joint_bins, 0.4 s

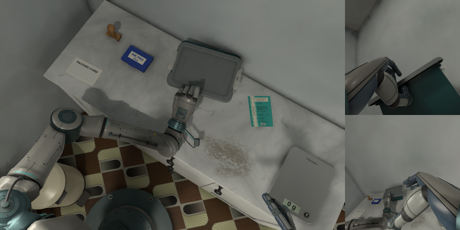R joints 150 107 71 129 99 73 -149, 404 -223 407, 10 83 -54, 99 -3 13, 93, tips 15 -10 122, 21 103 119, 4 105 123, -13 105 119, -28 101 98. L joints 60 28 87 86 -80 102 -98, 682 84 108, 93 21 -30, -28 -11 -95, 13, tips 17 -25 104, 17 -70 106, 6 -36 86, -9 -31 78, -18 -32 69. Torso joints 765. Camera 341 -68 1010, 22 17 -96, 62 -78 0

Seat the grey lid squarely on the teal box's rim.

128 128 128 128 128 128 128 255 128 128 128 128 128 128 128 128 128 128 128 128 128 128 128 130 130 130 131 140 123 128 49 128 130 129 128 125 128 128 128 128 128 128 128 128 128 128 128
